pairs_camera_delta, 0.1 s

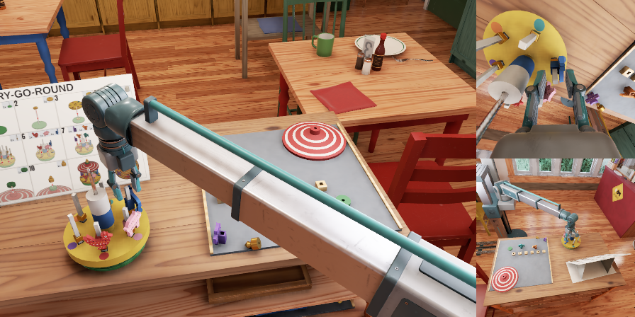R -259 70 965, 1 77 64, 78 -40 49, 34. Base. Camera 1649, -1 -78 -63

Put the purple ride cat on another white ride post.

position x=+23 y=-33 z=-34 rotation rx=-0.2 ry=+4.4 rz=+3.5 | base forward=+0 left=+0 turn_left=+0.0
